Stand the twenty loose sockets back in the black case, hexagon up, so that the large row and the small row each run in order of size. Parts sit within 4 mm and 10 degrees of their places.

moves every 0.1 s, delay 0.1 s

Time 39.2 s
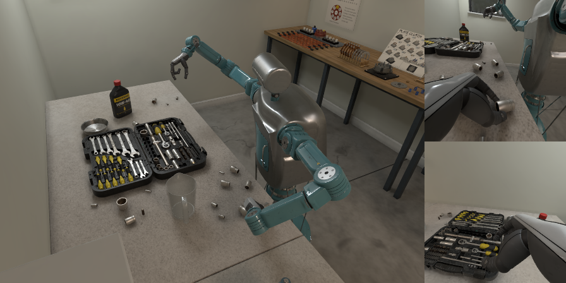C535 R457663640516579441403500474027t515517624i515576625m506544574e528670689 L553732467557568546564499423012t515473624i515437625m506456572e598662431

Lm500500497
Lm500500497
Lm500500497
hold
L500499500m500500497
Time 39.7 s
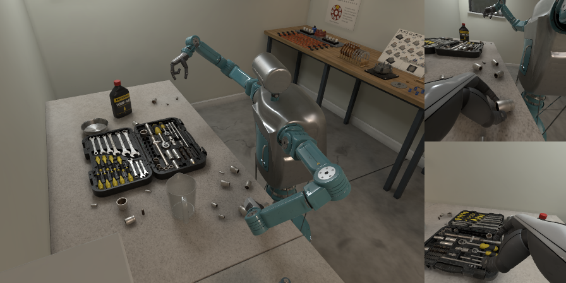C535 R457663640516579441403500474027t515517624i515576625m506544574e528670689 L553732467557568546564499423011t515472624i515437625m506456568e598662431

L500496500
L499491501500501501500m500500497
L497485502
L494479504499500502500
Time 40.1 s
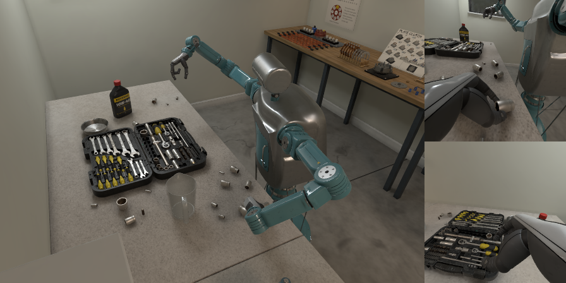C535 R457663640516579441403500474027t515517624i515576625m506544574e528670689 L553729467557569546563500423011t515472624i515437625m506456565e598661432

L486474509498498504500m500499498
L477472514497497507500e506496502
L467476521496496510500e504510498
L460482526496495513500
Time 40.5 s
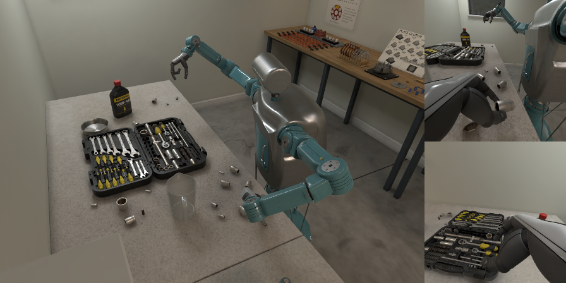C535 R457663641516579441403500474027t515517624i515576625m506544574e528670689 L545719472550574545565502424012t515472624i515437625m506455563e600659432

L457487529495494514500
L457489531494495514500
L457490532493495514500
L457490532493495514500e465576500
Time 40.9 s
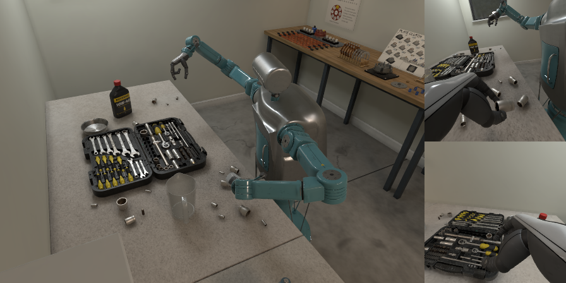C535 R457663641516579441403500474027t515517624i515576625m506544574e528670689 L527714484532586540569508428012t515472624i515437625m506455563e594676430

L456490532492495514500
L456490534490496513500
L457491535488496512500
L457491536487497511500
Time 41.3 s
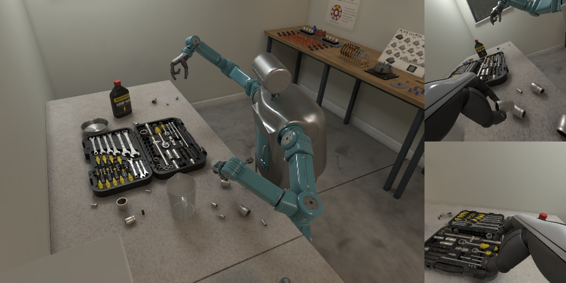C535 R457663640516579441403500474027t515517624i515576625m506544574e528670689 L508710497513595529571512431012t515472624i515437625m506455563e572698434

L457492536486498511500
L458493535486498511500
L458495535485498511500
L457496534484499511500
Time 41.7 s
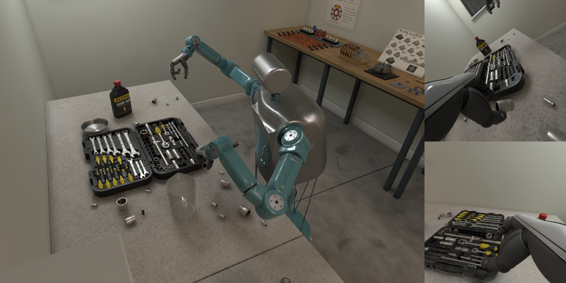C535 R457663640516579441403500474027t515517624i515576625m506544574e528670689 L489707511497600510572509431012t515472624i515437625m506455563e546699446

L456498534484499511500
L456500533484500511500
L456501532484501511500
L455502531485501512500
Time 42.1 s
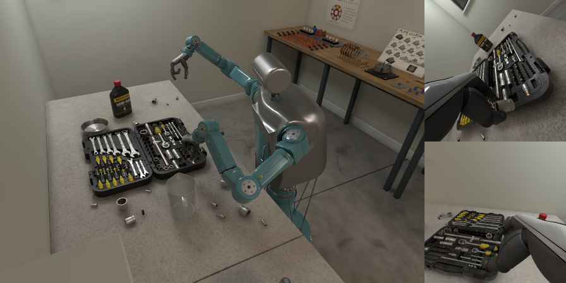C535 R457663640516579441403500474027t515517624i515576625m506544574e528670689 L470706524482597486571503430012t515472624i515437625m506455563e527694463

L455504530485502512500
L455507529486503513500
L454509528487503513500e484493535
L455512525488504513500e487491532
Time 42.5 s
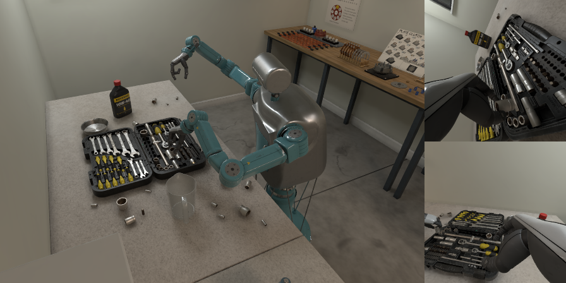C535 R457663641516579441403500474027t515517624i515576625m506544574e528670689 L451707537465588468569501428012t515472624i515437625m506455563e517689479

L463514520490504511500e491495526
L472515515493503509500
L479516510495502507500
L485516506496501505500
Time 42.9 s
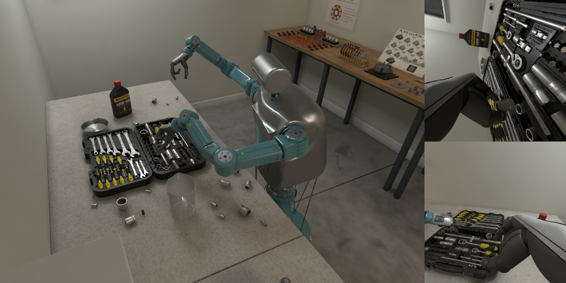C535 R457663640516579441403500474027t515517624i515576625m506544574e528670689 L436711545452577459566501425012t515472624i515437625m506455563e514688489

L490513504498501503500
L493511503499501502500
hold
L499503500
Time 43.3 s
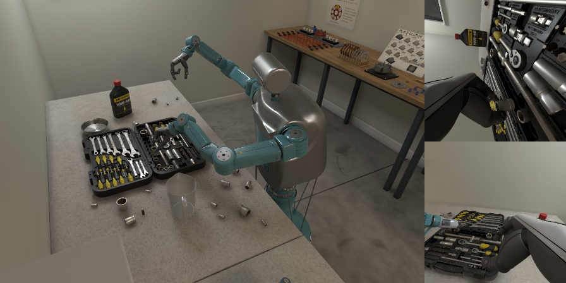C535 R457663640516579441403500474027t515517624i515576625m506544574e528670689 L432715547448574457565501424012t515472624i515437625m506455563e514690492

hold
hold
hold
L500501500
L500503499
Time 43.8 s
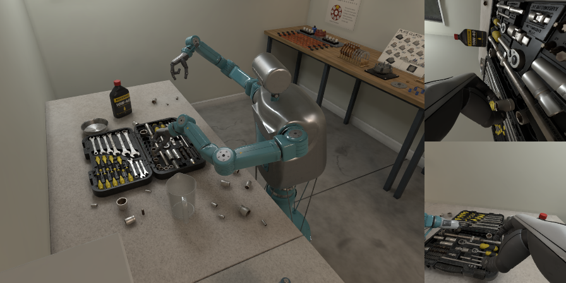C535 R457663640516579441403500474027t515517624i515576625m506544574e528670689 L431716546448574457565501424012t515472624i515437625m506455563e514690492

L500504499499500500500
L500504499
L501505500
L501505500
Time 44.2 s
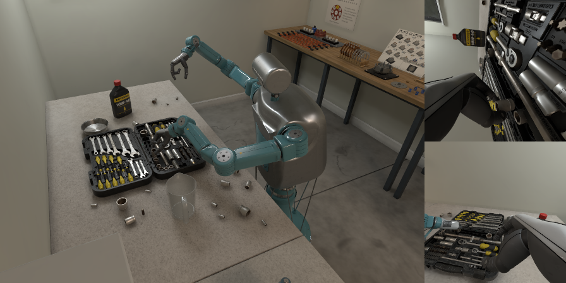C535 R457663641516579441403500474027t515517624i515576625m506544574e528670689 L431718546448573456565501424012t515472624i515437625m506455563e514691491

L500505500
L500506500
L500506500
L500505500
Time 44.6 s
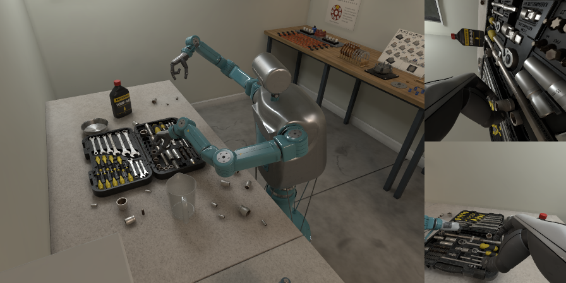C535 R457663640516579441403500474027t515517624i515576625m506544574e528670689 L431720546448573456565501424012t515472624i515437625m506455563e515693491

L500504500
L500503500
L500502500
L500502500
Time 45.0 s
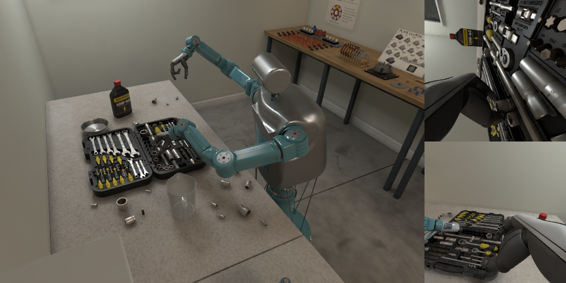C535 R457663640516579441403500474027t515517624i515576625m506544574e528670689 L431721546448573456565501424012t515472624i515437625m506455563e515693491

L501503500
L501503500
L501504500
hold
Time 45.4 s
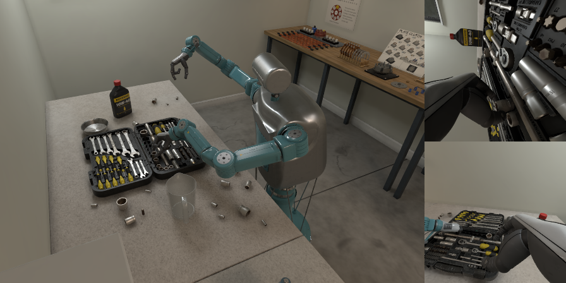C535 R457663640516579441403500474027t515517624i515576625m506544574e528670689 L431722546447573456565501424012t514472624i515437625m506455563e515694491

L500500500500500500500
hold
hold
hold
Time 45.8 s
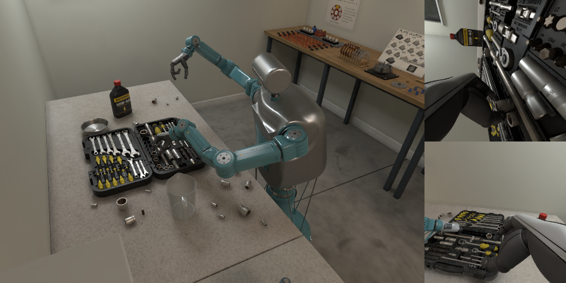C535 R457663640516579441403500474027t515517624i515576625m506544574e528670689 L431722546447573456565501424012t515472624i515437625m506455563e515694491

hold
hold
L501498500500500499500
L501496500
L500495501
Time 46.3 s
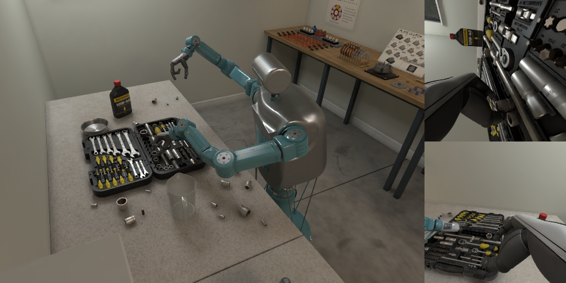C535 R457663641516579441403500474027t515517624i515576625m506544574e528670689 L432721546448573456565501424012t515472624i515437625m506455563e515693491

L500494500
L500494500
L500495500
L500495500
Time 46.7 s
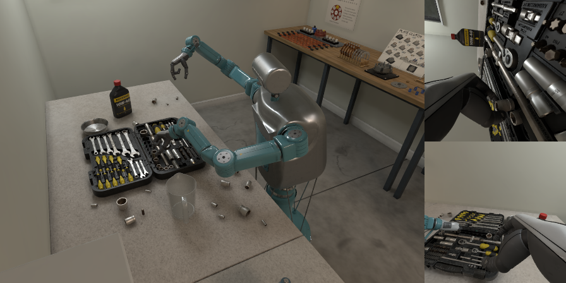C535 R457663640516579441403500474027t515517624i515576625m506544574e528670689 L432719546448573456565501424012t515472624i515437625m506455563e515692491

L500495500
hold
hold
hold
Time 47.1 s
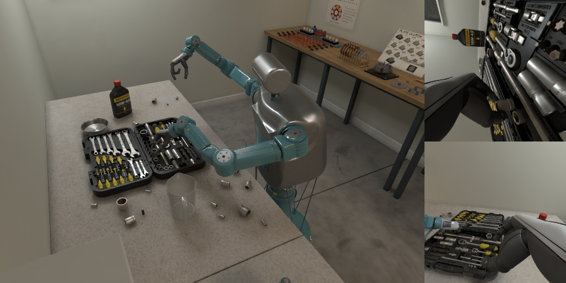C535 R457663640516579441403500474027t515517624i515576625m506544574e528670689 L432718546448573456565501424012t515472624i515437625m506455563e514692491

L499501500
L499502499499499500500
L499503499
L500505500
L500506500
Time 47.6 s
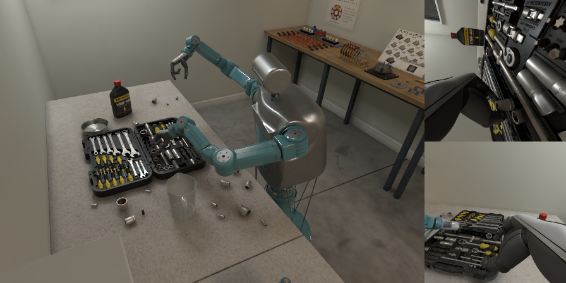C535 R457663641516579441403500474027t515517624i515576625m506544574e528670689 L431719546448573455565500424012t515472624i515437625m506455563e514692492

L500505500
L500504500
L500503500
L500502500
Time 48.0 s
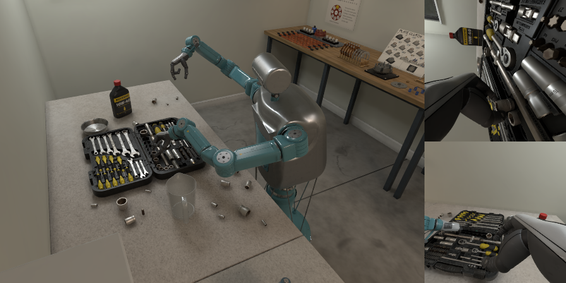C535 R457663640516579441403500474027t515517624i515576625m506544574e528670689 L431721546448573455565500424012t515472624i515437625m506455563e515693492

L500502500
L500502500
L500502500
L500502500
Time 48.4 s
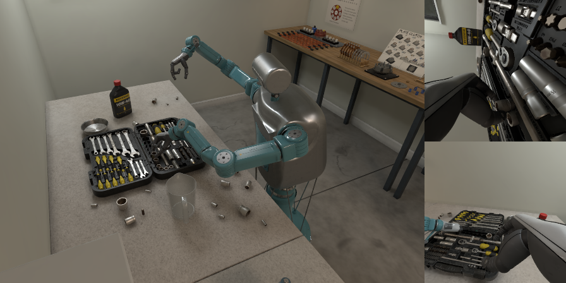C535 R457663640516579441403500474027t515517624i515576625m506544574e528670689 L431722546448573455565500424012t515472624i515437625m506455563e515694492

hold
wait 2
Lt500490498i501509498
Lt500498500i500502500
L500500500t500501500i500499500
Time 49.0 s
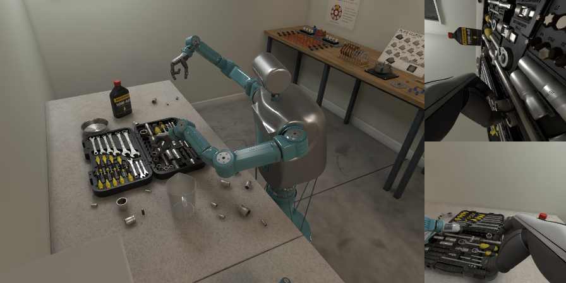C535 R457663640516579441403500474027t515517624i515576625m506544574e528670689 L431722546448573455565500424012t515473624i515436625m506455563e515694492

Lt500502500i500499500
Lt500502500i500498500
Lt500502500i500498500
Lt500501500i500497500m500501504
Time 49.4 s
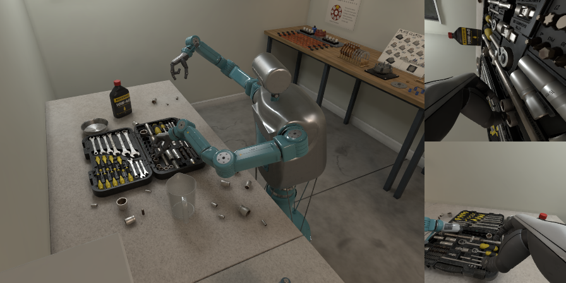C535 R457663640516579441403500474027t515517624i515576625m506544574e528670689 L431722546448573455565500424015t515475624i515434626m506455563e515694492

Li500497500m500501506
hold
Lm500502505
Lm500502504
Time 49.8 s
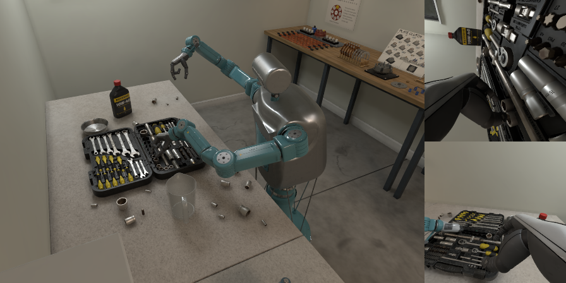C535 R457663640516579441403500474027t515517624i515576625m506544574e528670689 L431722546448573455565500424017t515475624i515431626m507456568e515694492

Lm500501504
hold
hold
R503504507503502501500i500501500 L502490497501499499500m500499502
R506507514506504502500 L504480494502498498500
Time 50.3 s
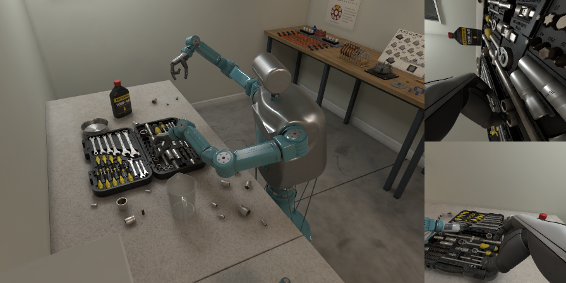C535 R457664641515580442403500475027t515517624i515576625m506544574e529670689 L431721545449573455566500425017t515476624i515430626m507458573e515693492

R510511521510505502500 L507472487503497496500
R512514525512506502500 L511469480505495493500
R513517530514508502500 L516471470508492491500
R515518534516509502500 L520474464511490490500
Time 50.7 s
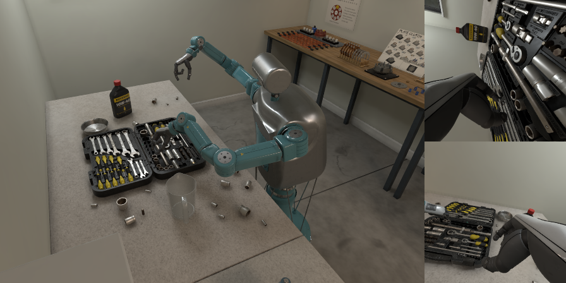C535 R461670652507589455401500484028t515517624i515577625m506544574e537671693 L436709537458581458571500429017t515476624i515430626m507457574e515688485

R516519535517509502500 L521477461512489489500e508490470
R516520535518509501500 L521478460512488489500
R515521536518510500500 L521479460512488490500
R515520535517510500500 L522480460513489490500
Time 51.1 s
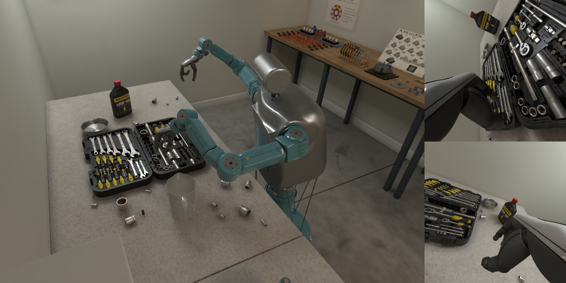C535 R468679668500598478400500498028t515517624i515577625m506544574e549672697 L446700521477592468581500442017t515476624i515430626m507457574e519685473

R515520535517509499500 L522480460513489490500
R515520535517509499500 L522480460513489491500
R514521535517510498500 L522480460514489492500
R514521535517510497500 L522480459514489492500
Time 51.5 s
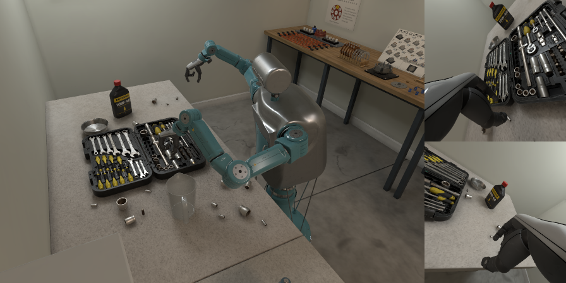C535 R474687684500600502401500512028t515517624i515577625m506544574e559673699 L457692505493599485589500455017t515476624i515430626m507457574e526684461

R514521535517509497500e517503501 L522480459514489493500
R514521535517509496500e515501500 L522480459515489494500
R513521535517509496500e514499500 L522480459515489494500e523496475
R513522535517510495500 L522481459515489494500e525496476
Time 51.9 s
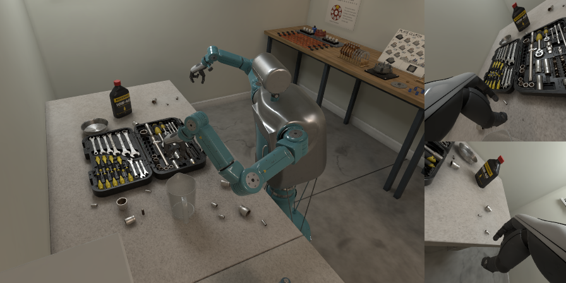C535 R480696700507596526403500525028t515517624i515577625m506544574e566673699 L467684489502600507595500470017t515476624i515430626m507457574e535683451

R514521536517510495500 L523480460515489496500
R514522536516510494500 L524482460515490496500
R513522535516509493500 L523482459515490496500
R513522536516509493500 L523481459516489497500
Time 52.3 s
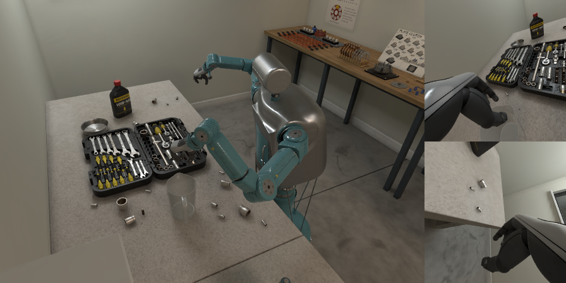C535 R486705716519587546408500538028t515517624i515577625m506544574e569671699 L477676473505595529599500485017t515476624i515430626m507457574e546682442

R512521534515509493500 L524481459516489498500
R511519531513508494500 L524482460515489499500
R509516525511506494500 L522483462515490499500
R507512520509505495500 L521485465514491500500
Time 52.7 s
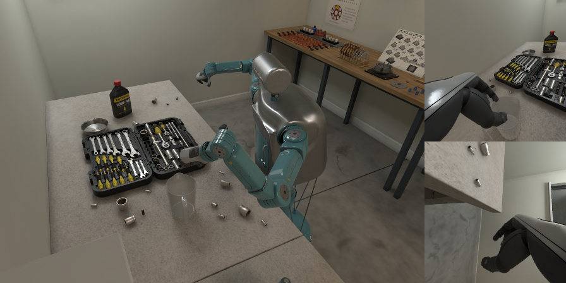C535 R491712729533574559413500549028t515517624i515577625m506544574e568670699 L487668457500586551600500501017t515476624i515430626m507457574e557682436

R504507511 L517487471511492500500
L513490478508494500500
R500500500500500500500 L507495488
L503499496501499500500
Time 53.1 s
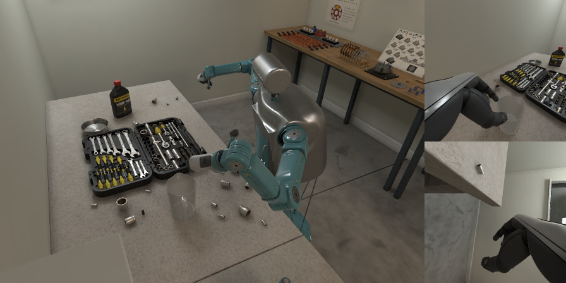C535 R492713732536571561414500551028t515517624i515577625m506544574e567670699 L492663448494579561600500509017t515476624i515430626m507457574e562681434

L500500500
L500500501500500500500
R500500500
L500500500 B500498503
B500491513
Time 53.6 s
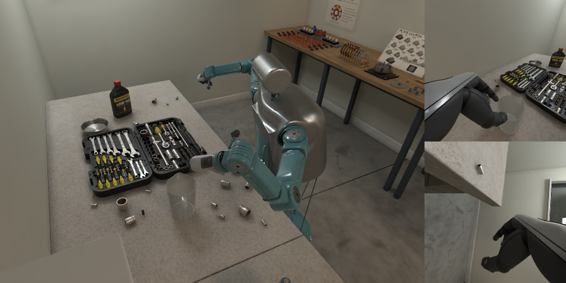C535 R492714732536571561414500551028t515517624i515577625m506544574e567670699 L492663448494579561600500510017t515476624i515430626m507457574e563681434

B500481528
B500472542
B501464553
B502458562
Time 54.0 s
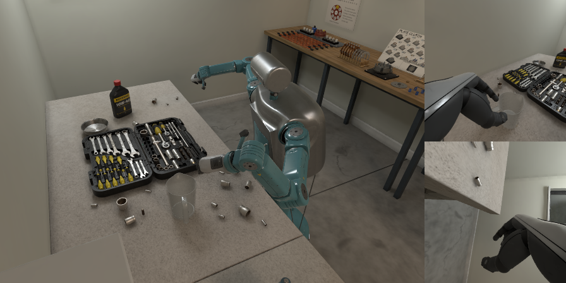C535 R474714730530571564409500542028t515517624i515577625m506544574e549670705 L503663447488579560598500519017t515476624i515430626m507457574e577681441

B502454568
B502453571
B502453571
B502455568
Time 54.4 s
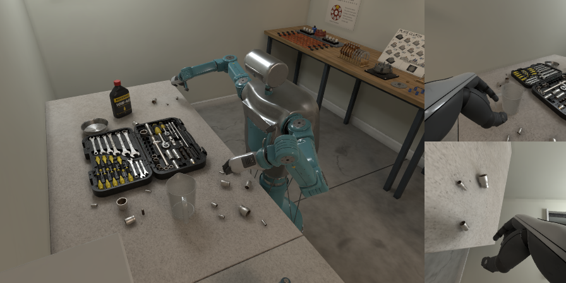C535 R438714719516571569402500522028t515517624i515577625m506544574e516670710 L525663449476579556592500539017t515476624i515430626m507457574e599681459

B502459561
B501466552
B501473541
B500482528
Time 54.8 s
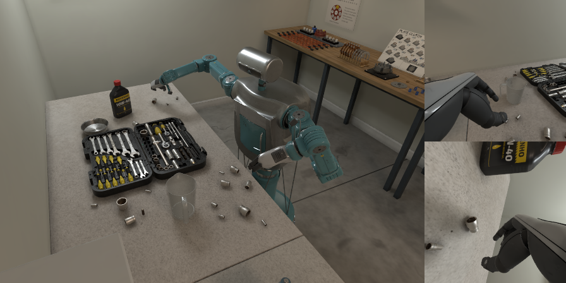C535 R409714704503571571400500505028t515517624i515577625m506544574e490670709 L543663454466579551583500555017t515476624i515430626m507457574e614681475

B500492513
hold
hold
hold
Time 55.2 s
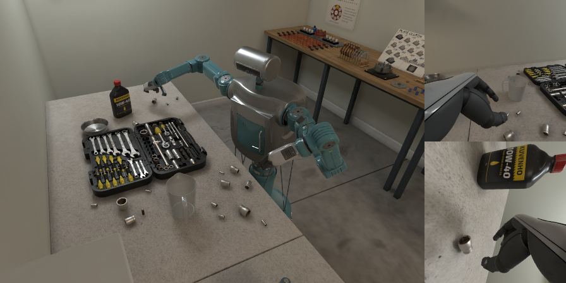C535 R404713700501571571400500501028t515517624i515577625m506544574e486670709 L547663455464579550581500558017t515476624i515430626m507457574e615681477

hold
hold
hold
R500508499500502500500
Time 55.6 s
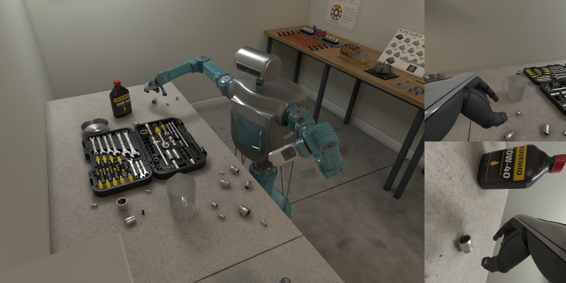C535 R404714700501571571400500501028t515517624i515577625m506544574e486670709 L547663455465579550581500558017t515476624i515430626m507457574e615681477

R500517499500504500500
R500524499500505500500
R500526499500505500500
R500523499
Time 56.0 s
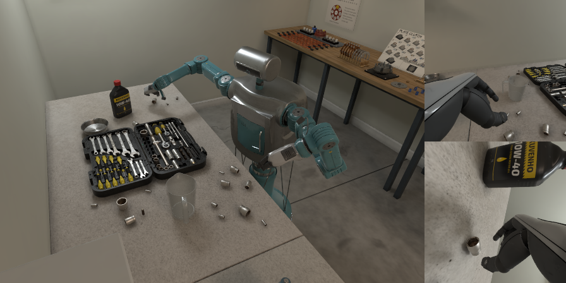C535 R404722700505571570400500507028t515517624i515577625m506544574e483671707 L547663455465579550581500558017t515476624i515430626m507457574e615681477

R500519499500501500500
R500514500
R500511500
R500508500
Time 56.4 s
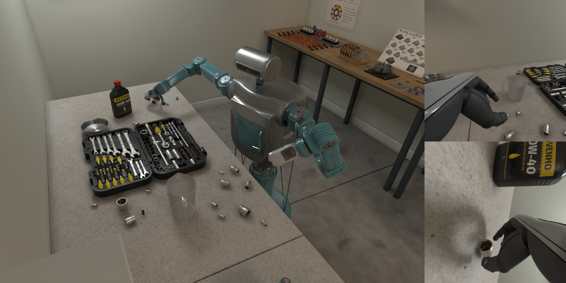C535 R404729700506571570400500508028t515517624i515577625m506544574e481672706 L547663455465579550581500558017t515476624i515430626m507457574e615681477

R500506500
R500504500
R500503500
R500502500
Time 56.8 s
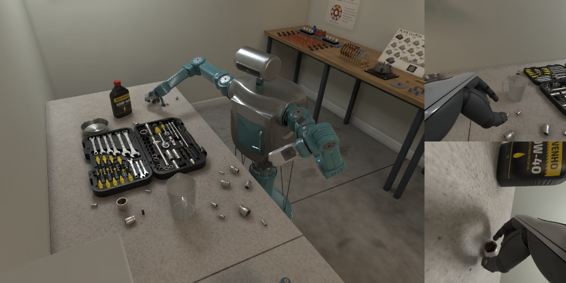C535 R404731699506571570400500508028t515517624i515577625m506544574e481672706 L547663455465579550581500558017t515476624i515430626m507457574e615681477

hold
hold
Rt500505500i500495500
hold
Ri500495500
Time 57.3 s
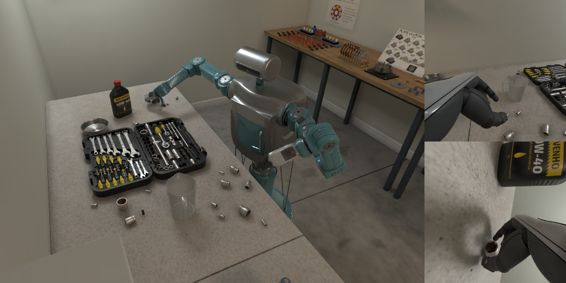C535 R404731699506571570400500508023t515520624i515574625m506544574e481672706 L547663455465579550581500558017t515476624i515430626m507457574e615681477

Rt500504500i500495500
Rt500504500i500495500
Ri500495500
Rt500504500i500495500
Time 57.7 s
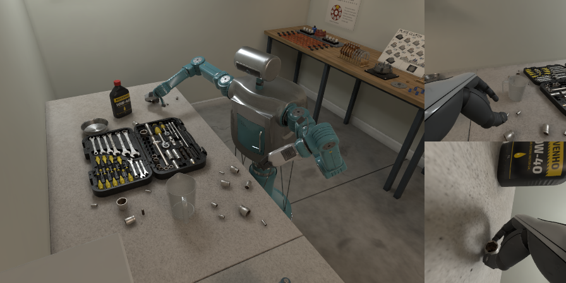C535 R404731699506571570400500508017t515524624i515569625m506544574e481672706 L547663455465579550581500558017t515476624i515430626m507457574e615681477

Rt500499500i500498500
Rt501505499i501495499
Rt501511497i502489497m500500497
Rt501516496i502485496
Rm500500497
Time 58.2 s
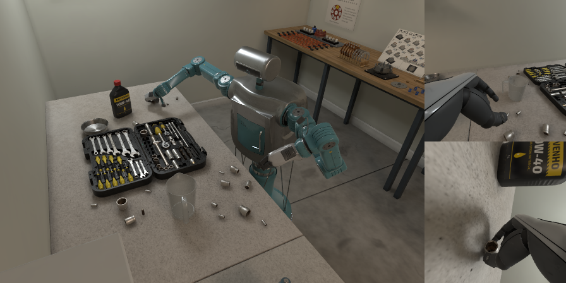C535 R404731699506571570400500508014t515526624i516566625m506544572e481672706 L547663455465579550581500558017t515476624i515430626m507457574e615681477

Rt501515496i502485495m500500497
Rm500500497
Ri502485496m500500497
Ri501486496m500500497
